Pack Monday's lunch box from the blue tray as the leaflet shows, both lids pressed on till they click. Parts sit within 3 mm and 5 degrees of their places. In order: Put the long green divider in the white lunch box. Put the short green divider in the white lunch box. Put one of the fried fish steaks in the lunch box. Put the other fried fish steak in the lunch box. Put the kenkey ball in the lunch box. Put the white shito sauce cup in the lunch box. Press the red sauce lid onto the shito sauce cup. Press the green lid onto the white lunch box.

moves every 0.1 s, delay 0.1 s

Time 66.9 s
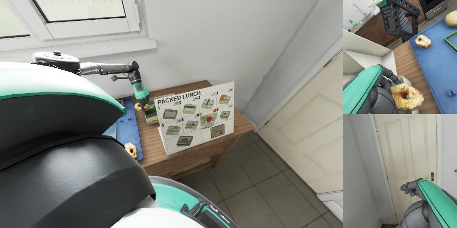C548 R607518295510559580595469511096t515488623i521606624m504606625r487607622l472604602e599490172 L455623375497600499453499588039t514492624i515421625m506455564r490457557l478459552e420541329 E540548

L517501497500479500500
L517500497500479500500
L517501497500480500500
L517502497501480499500
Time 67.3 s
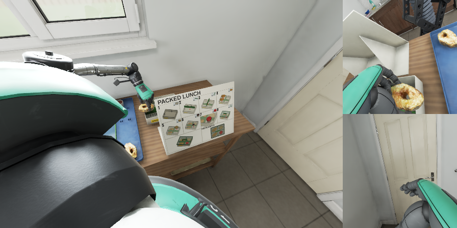C548 R607518295510559580595469511096t515488623i521606624m504606625r487607622l472604602e599490172 L463624374498600499427499568039t514492624i515421625m506455564r490457557l478459552e416540327 E540548

L517502497501480499500
L516502497501481500500
L514501498500483500500
L512501498500487499500
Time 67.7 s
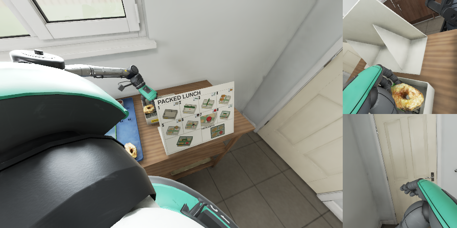C548 R607518295510559580595469511096t515488623i521606624m504606625r487607622l472604602e599490172 L470625373498600500411498546039t514492624i515421625m506455564r490457557l478459552e413538324 E540548

L508501499500491499500
L505501499501494500500
hold
L501499499500499500500
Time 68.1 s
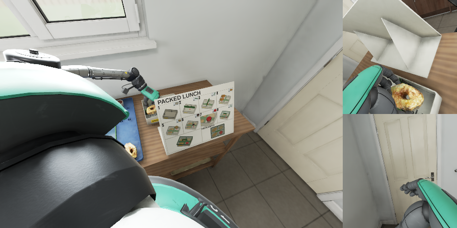C548 R607518295510559580595469511096t515488623i521606624m504606625r487607622l472604602e599490172 L473625373498600500405499532039t514492624i515421625m506455564r490457557l478459552e411538323 E540548

Lt501492500
hold
L500500500
hold
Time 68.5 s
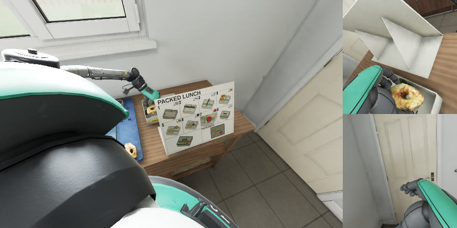C548 R607518295510559580595469511096t515488623i521606624m504606625r487607622l472604602e599490172 L474625372498600499405499531039t515492624i515421625m506455564r490457557l478459552e411538323 E540548

L500501500
L500504502500499499500
L499509504
L499514504
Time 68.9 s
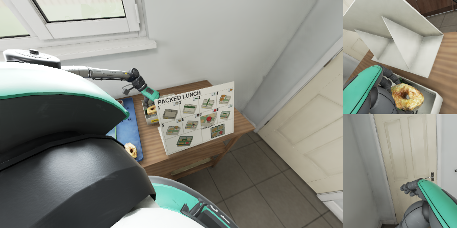C548 R607518295510559580595469511096t515488623i521606624m504606625r487607622l472604602e599490172 L474626373499600499405499531039t515492624i515421625m506455564r490457557l478459552e411538323 E540548

L500517502
L500519501501500499500
L500520500
L499519501
